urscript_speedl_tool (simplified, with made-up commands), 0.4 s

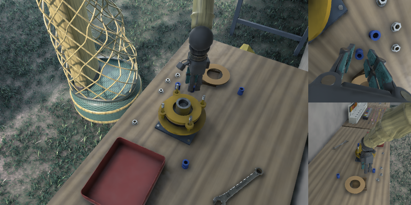R 162 770 742, -1 100 0, -14 0 99, 36. Camera 815, 0 77 64, 100 0 0

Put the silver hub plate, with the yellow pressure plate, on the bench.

speedl(in_tool([0.020, -0.055, -0.182, 0.01, 0.00, -0.61]), a=5)
rq_move(201)
